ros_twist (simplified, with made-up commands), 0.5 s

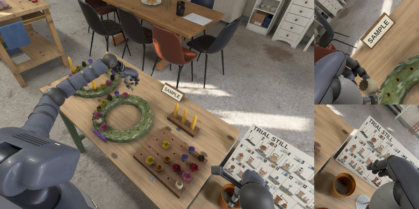R 470 -363 216, 0 0 -100, 100 0 0, 96, tips 15 -12 123, 21 106 124, 4 106 125, -13 107 122, -28 104 102. L 668 354 114, -1 0 -100, -96 28 1, 16, tips 15 -25 124, 15 -68 125, 6 -45 63, -10 -43 56, -22 -42 51. Base. Camera 104 -287 869, 53 42 -73, 65 -76 4

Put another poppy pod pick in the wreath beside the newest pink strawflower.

right_twist: {linear: {x: 0.000, y: 0.000, z: 0.000}, angular: {x: 0.00, y: 0.00, z: 0.00}}
right_gripper: {position: 0.096}
right_thumb: {thumb_x: 0.000, thumb_y: 0.000, thumb_z: 0.000}
right_index: {index_x: 0.000, index_y: 0.000, index_z: 0.000}
right_middle: {middle_x: 0.000, middle_y: 0.000, middle_z: 0.000}
right_ring: {ring_x: 0.000, ring_y: 0.000, ring_z: 0.000}
right_little: {little_x: 0.000, little_y: 0.000, little_z: 0.000}
left_twist: {linear: {x: 0.004, y: 0.008, z: -0.004}, angular: {x: 0.00, y: 0.00, z: 0.00}}
left_gripper: {position: 0.001}
left_thumb: {thumb_x: 0.000, thumb_y: 0.000, thumb_z: 0.000}
left_index: {index_x: 0.000, index_y: 0.000, index_z: 0.000}
left_middle: {middle_x: 0.000, middle_y: 0.000, middle_z: 0.000}
left_ring: {ring_x: 0.000, ring_y: 0.000, ring_z: 0.000}
left_little: {little_x: 0.000, little_y: 0.000, little_z: 0.000}
cmd_vel: {linear: {x: 0.000, y: 0.000}, angular: {z: 0.000}}
